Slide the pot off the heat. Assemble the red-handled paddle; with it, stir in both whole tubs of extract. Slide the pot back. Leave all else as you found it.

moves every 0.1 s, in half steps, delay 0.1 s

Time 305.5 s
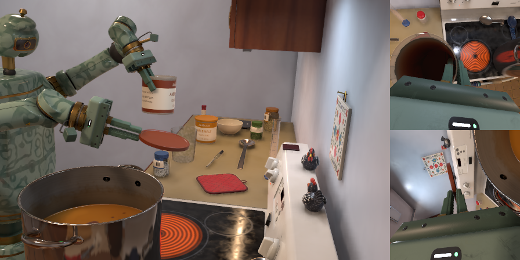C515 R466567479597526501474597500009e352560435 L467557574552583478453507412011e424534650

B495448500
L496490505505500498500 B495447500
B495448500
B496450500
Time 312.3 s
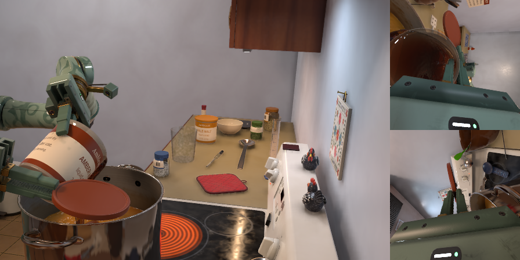C515 R445567402597526502474597500009e331560361 L439554433513538409477411460009e415575541

L505482518480500511500e499536517
L505480518480500511500e497536516
L505482518480500511500e496538514
L505482518479500513500e494540513
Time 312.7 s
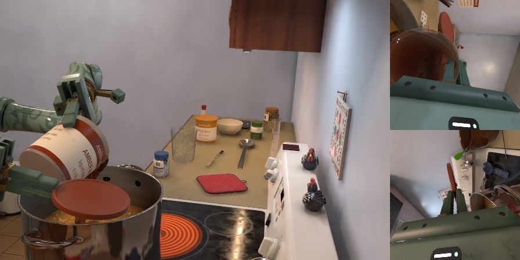C515 R445568402597526502474597500009e331560361 L441551437511525404485405474009e415583544

L507482520479500513500e494540515
L506482522477500512500e493542512
L504484521477500512500e490546509
L503486519480500511500e490540509
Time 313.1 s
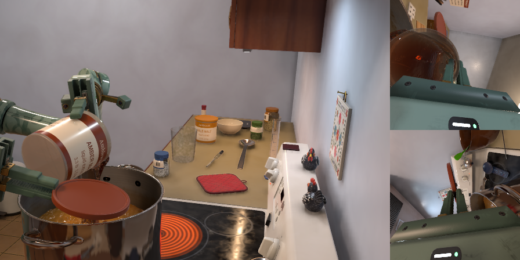C515 R444568402597526502474597500009e331560361 L443548441509510401494401490009e414591546

L502490512486502507500e492526508
Le496514505
hold
hold
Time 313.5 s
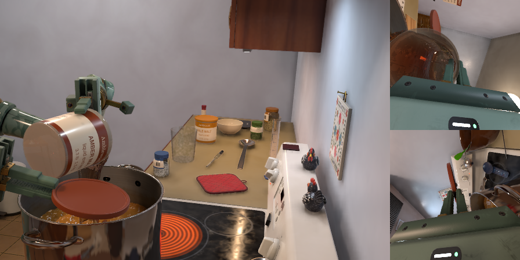C515 R444568402597526502474597500009e331560361 L443547443508503400498400497009e413594546

hold
hold
hold
L500492511489500506500
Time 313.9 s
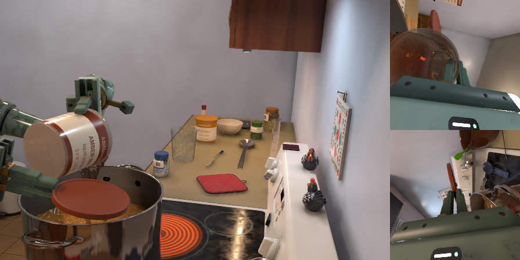C515 R444568402597526502474597500009e331560361 L443547443508503400498400497008e413594546

L502486520479500513500
L504486526474500515500
L503486528475500513500
L501488527475500513500
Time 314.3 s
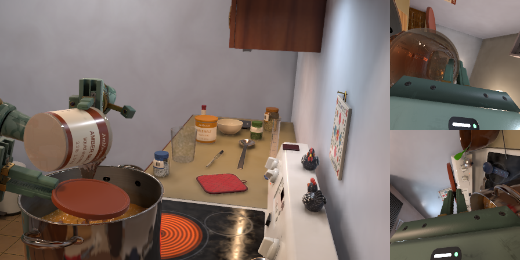C515 R444568402597526502474597500009e331560361 L444545447509489401507401512008e410602547

L501488527474500515500
L503490528476500516500
L504490526477500512500
L503490519482500507500
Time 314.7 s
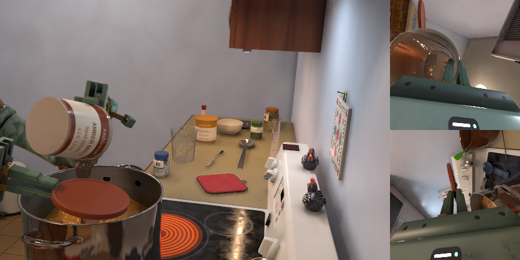C515 R444568402597526502474597500009e331560361 L446543454511470405518407531008e406611546

L500492511489500506500
hold
L499498502
L499498502497500501500
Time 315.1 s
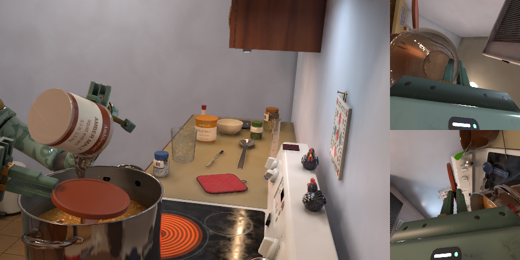C515 R444567402597526502474597500009e331560361 L446542456512466407520409535008e405613545

hold
L499496502497500503500
L498496504495500502500
hold
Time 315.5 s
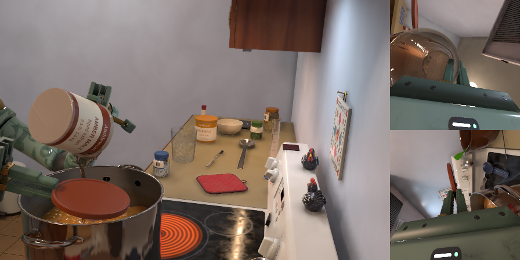C515 R444568402597526502474597500009e331560361 L446542456512465407521410537008e405613545

L499496502497500501500
L499496502
L498496504497500503500
hold
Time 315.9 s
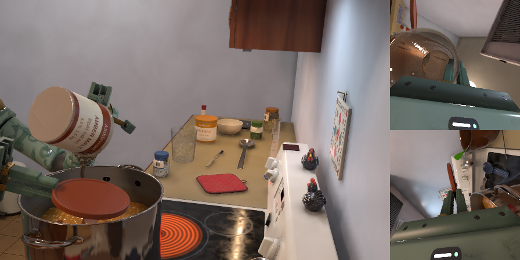C515 R444568402597526502474597500009e331560361 L446542456512464408522410538008e404614545

L499498502497500501500
L499496502496500500500
L499496502
L499498502497500501500
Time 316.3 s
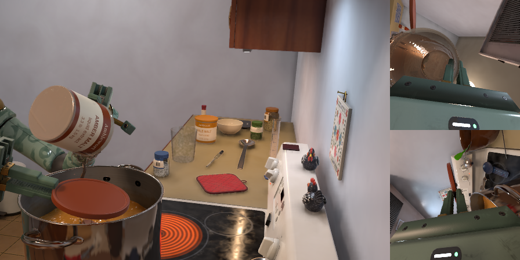C515 R444568402597526502474597500009e331560361 L446542457513462408522411540008e404614544

L498498504497500503500
L498496504
L499496502497500501500
L499496502497500501500
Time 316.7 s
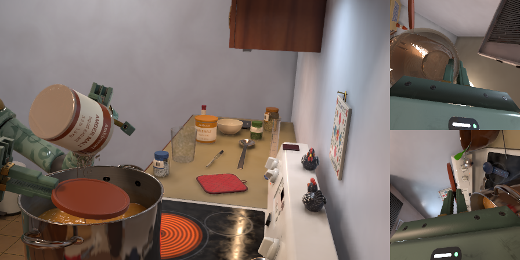C515 R444567402597526502474597500009e331560361 L446542457513461409523412541008e403615544

L498498504497500503500
hold
L498498504497500501500
L499496502496500500500
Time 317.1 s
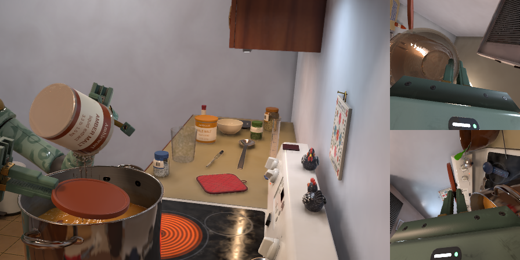C515 R444567402597526502474597500009e331560361 L446542458514460409524413542008e403616544

L499496502
L499496502497500501500
L498496504497500503500
L498498504
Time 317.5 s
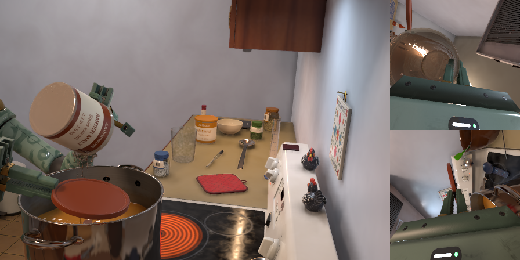C515 R444568402597526502474597500009e331560361 L446541458514459410525413544008e402616543

L499498502497500501500
L499496502497500501500
L500496504
L498498504497500501500
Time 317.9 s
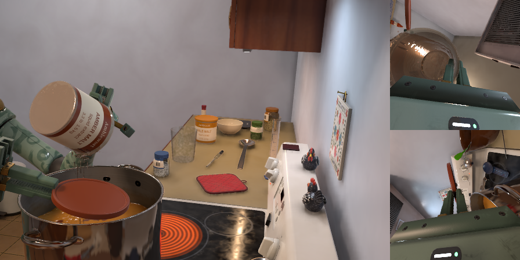C515 R444568402597526502474597500009e331560361 L447541459514457411525414545008e402617543

L499498502495500502500
L499496502
hold
L498498504497500501500
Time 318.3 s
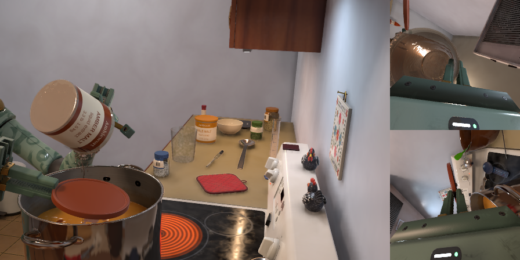C515 R444568402597526502474597500009e331560361 L447541459514456411526415546008e402617543

hold
L499498502497500503500
L499496502
L499496502497500501500
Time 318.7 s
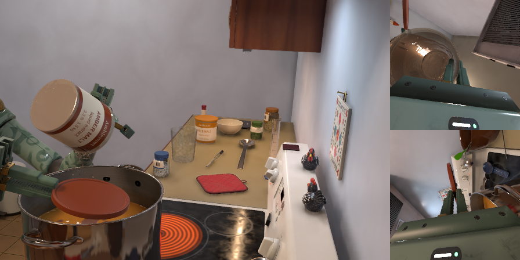C515 R444568402597526502474597500009e331560361 L447541459515455412527416548008e401618542

L498496504497500501500
L498498504497500503500
hold
L499498502
